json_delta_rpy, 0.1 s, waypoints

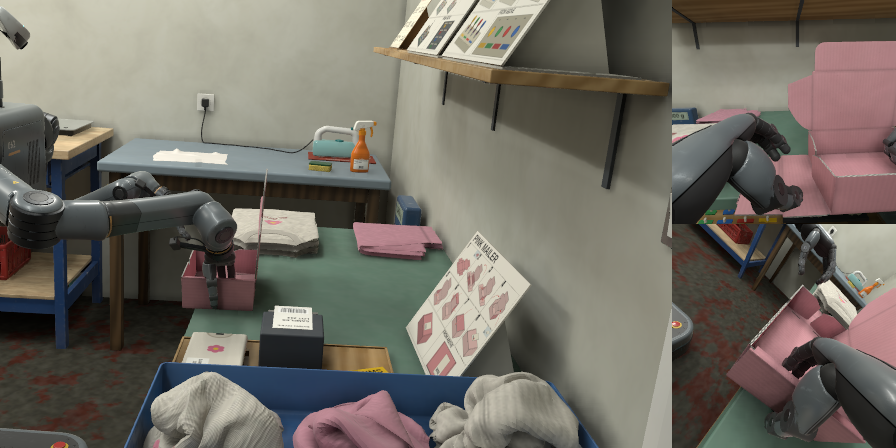R 605 -108 24, 7 -5 -100, -7 100 -5, 51, tips 16 13 123, 27 81 125, 6 80 124, -16 81 121. L 507 186 92, 45 -52 -72, -89 -32 -32, 46, tips 17 -16 124, 26 -78 125, 6 -78 124, -15 -78 121. Base. Camera 848 -1641 626, 1 97 -26, 100 1 8

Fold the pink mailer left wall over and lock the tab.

{"right": {"position": {"x": -3.4, "y": 2.3, "z": -8.7}, "rotation": {"roll": -1.1, "pitch": 5.5, "yaw": -0.5}, "thumb": {"thumb_x": 0.2, "thumb_y": 0.6, "thumb_z": 0.0}, "index": {"index_x": 0.4, "index_y": 0.0, "index_z": 0.0}, "middle": {"middle_x": 0.0, "middle_y": 0.1, "middle_z": 0.0}, "ring": {"ring_x": -0.2, "ring_y": 0.2, "ring_z": 0.0}}, "left": {"position": {"x": -19.5, "y": 9.0, "z": -28.2}, "rotation": {"roll": -11.7, "pitch": 3.0, "yaw": 15.6}, "grip": 0.47, "thumb": {"thumb_x": 0.0, "thumb_y": -0.1, "thumb_z": -0.3}, "index": {"index_x": 0.0, "index_y": 0.3, "index_z": 0.1}, "middle": {"middle_x": 0.0, "middle_y": 0.1, "middle_z": -0.2}, "ring": {"ring_x": -0.4, "ring_y": -0.3, "ring_z": 0.0}}, "base": {"forward": -0.4, "left": 0.0, "turn_left": 0.0}}
